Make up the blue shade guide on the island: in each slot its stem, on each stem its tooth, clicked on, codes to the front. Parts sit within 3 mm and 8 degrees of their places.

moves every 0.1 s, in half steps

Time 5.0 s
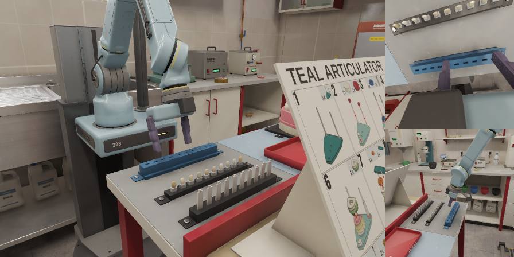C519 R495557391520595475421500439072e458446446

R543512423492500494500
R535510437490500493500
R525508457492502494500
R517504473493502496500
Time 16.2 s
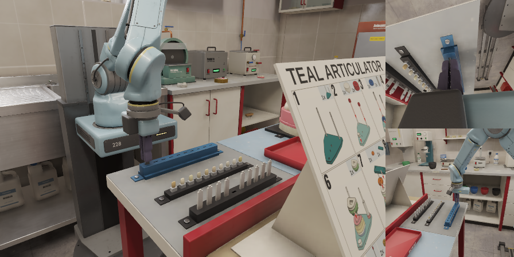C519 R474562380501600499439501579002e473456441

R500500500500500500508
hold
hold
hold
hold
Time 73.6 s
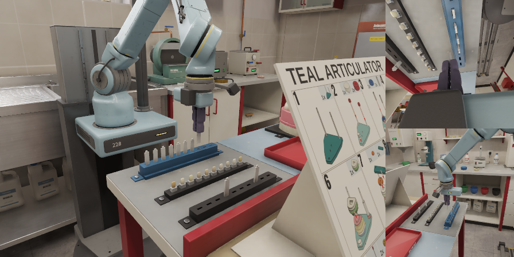C519 R503551398500600499439500579002e482453460

R501518546
R500524525
R502524510
R502516501
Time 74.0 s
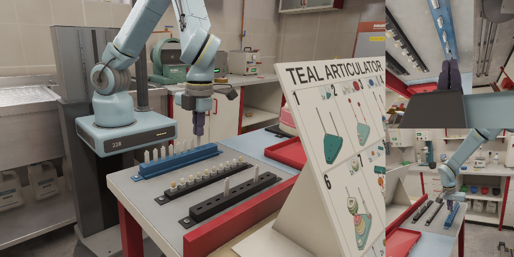C519 R503556402499600500439500579002e482453463

hold
hold
R500500500
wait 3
R500502500
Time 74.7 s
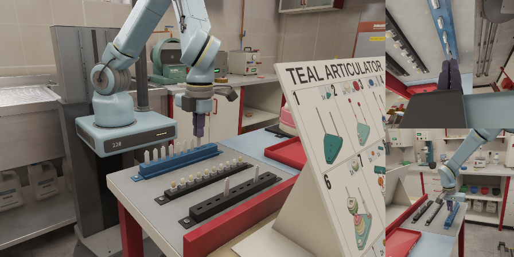C519 R503556402499600500439500579002e483453462

hold
R498506499
R498508499
R500510500
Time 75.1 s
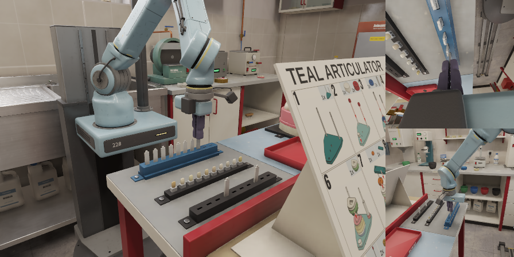C519 R503557402500600500439500579002e483454462

R500510500
R500512500
R500512500
R500512500
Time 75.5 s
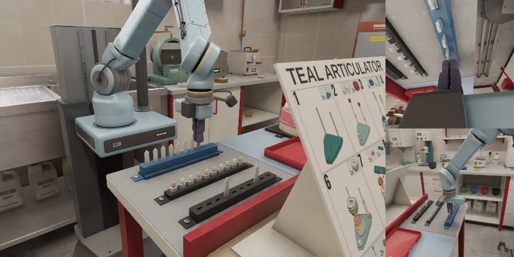C519 R503560402500600500439500579002e484455461

R500512500
R500510500
R500508500
R500506500
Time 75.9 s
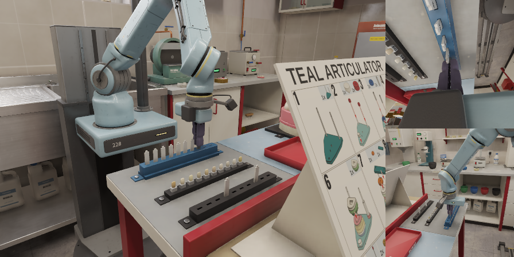C519 R503562402500600500439500579002e485456460

hold
hold
R500502500500500500510
R500502500500500500508
hold
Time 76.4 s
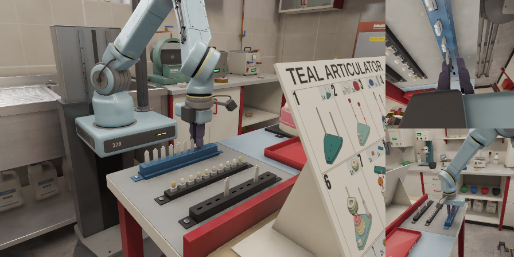C519 R503562402500600500439500579014e485456460

hold
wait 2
R501484498
R502470496
R506460494
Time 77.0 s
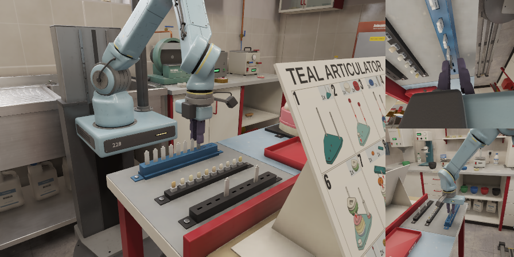C519 R503559402500600500439500579014e484454461

R511460488
R523474469
R538490450
R551500434
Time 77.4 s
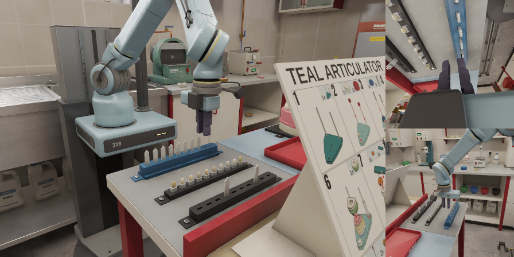C519 R508553395499600500439500579014e485456459

R557500426
R562500422
R561502419500500500500
R558502424
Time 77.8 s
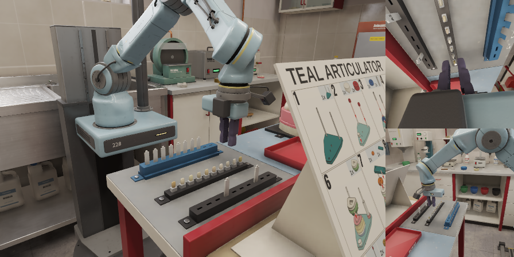C519 R519553381499600500439499579014e492469447

R552502432
R542504446
R533510459
R519516476
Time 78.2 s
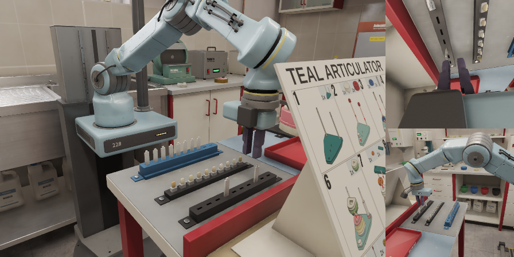C519 R530554366499600500439499579014e495482437

R507520490
R501514498
hold
hold
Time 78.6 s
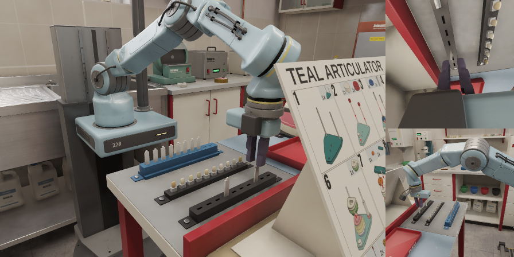C519 R531557365499600500439500579014e495484435

hold
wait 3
R500510500
R500520500
R499526502
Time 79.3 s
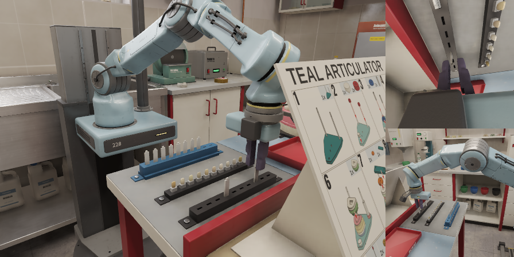C519 R531560365499600500439500579014e496485435

R499524502
R499518502
R499512502
hold
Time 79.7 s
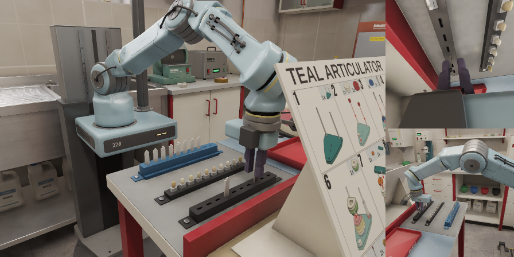C519 R531563366499600500439500579014e496486435

R499502502
R499500502500500500486
hold
hold
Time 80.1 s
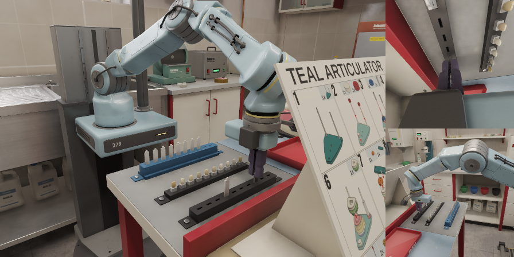C519 R531563366499600500439500579003e496486435

hold
hold
hold
R500478500
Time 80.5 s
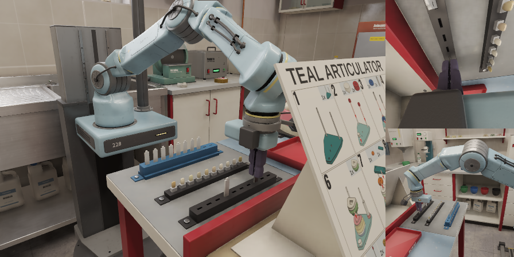C519 R531563366499600500439500579002e497486435

R499458502
R496448507
R492452516
R480462533
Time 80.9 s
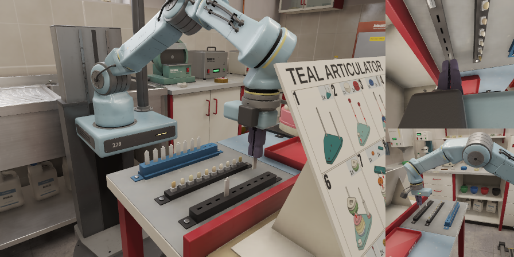C519 R530552368499600500439500579002e495480438

R467478550
R456492570e490436562
R449498584
R446498589
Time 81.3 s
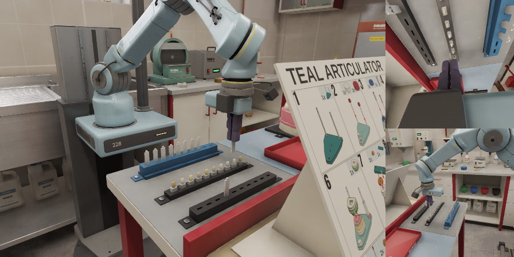C519 R520551384500600500439500579002e491466450

R444498588
R448500586
R455502576
R465510558
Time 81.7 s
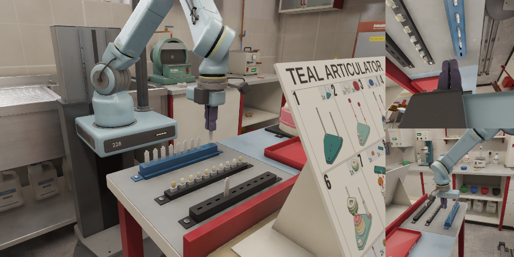C519 R509551402500600500439500579002e485454463

R478518538
R490524519
R496524507
R498516499
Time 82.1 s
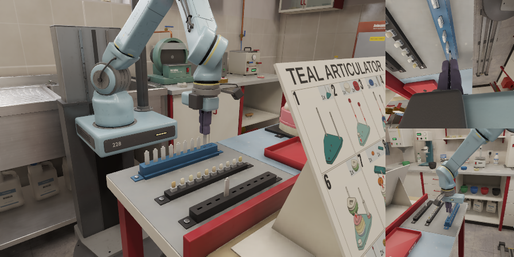C519 R507556405499600500439500579002e484453465

hold
hold
hold
R502500501
hold
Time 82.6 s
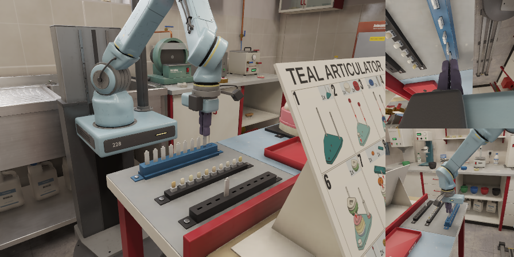C519 R507556405499600500439500579002e484453464

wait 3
R500502500
R500506500
R500508500
R500510500
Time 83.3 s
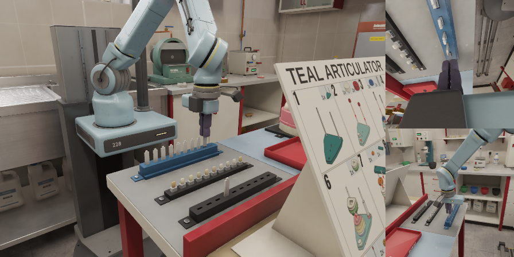C519 R507557405499600500439500579002e485454464

R499510502
R499512502
R500512500
R500512500
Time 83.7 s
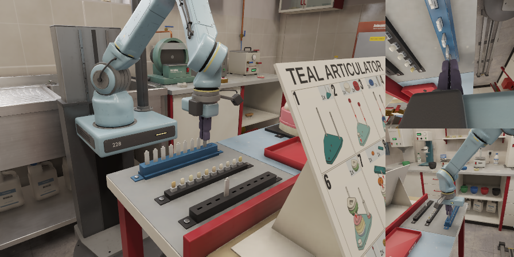C519 R507559405500600500439500579002e486455463

R500512500
R500510500
R500508500
R500506500
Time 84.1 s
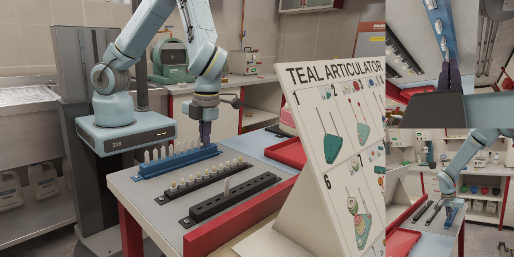C519 R507562405499600500439500579002e487456462

R500504500
hold
hold
R500502500500500500510
R500502500500500500508
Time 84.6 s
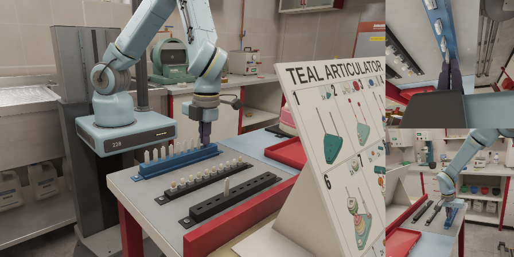C519 R507562405499600500439500579008e487456462

hold
hold
hold
hold
R501482498
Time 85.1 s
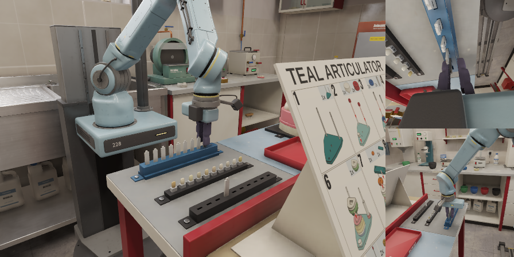C519 R507562405499600500439500579014e487456462

R502464496
R503458490
R502462479
R507474452
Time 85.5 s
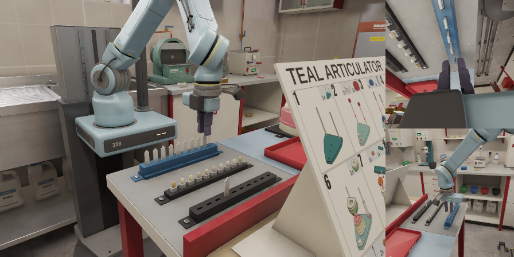C519 R508554403499600500439500579014e484454463

R511490424
R515500404
R516502397
R515500395
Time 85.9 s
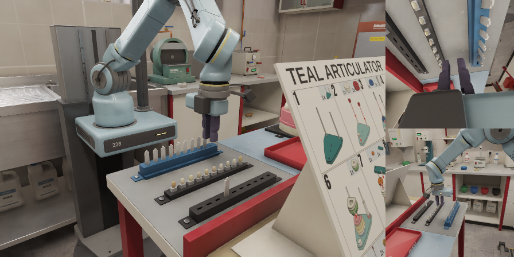C519 R510553384499600500439499579014e487462451

R514502392
R515502395
R515502404
R512504422
